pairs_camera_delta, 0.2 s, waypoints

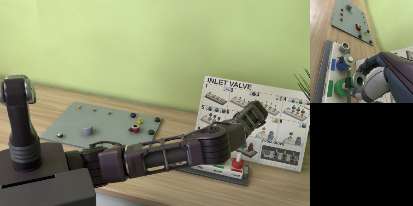R 243 145 1252, 0 85 53, -65 -41 64, 28, tips 13 18 104, 20 58 105, 6 59 105, -8 36 47, -18 35 42. Base. Camera 877, 5 -86 -51

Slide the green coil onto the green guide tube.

position x=+0 y=+2 z=+3 rotation rx=+0.1 ry=+0.3 rz=-0.3 grip=-15 thumb thumb_x=+1 thumb_y=+22 thumb_z=-6 index index_x=-1 index_y=-11 index_z=-3 middle middle_x=-1 middle_y=-13 middle_z=-5 ring ring_x=+0 ring_y=+0 ring_z=+0 little little_x=+0 little_y=+0 little_z=+0 | base forward=+0 left=+0 turn_left=+0.0
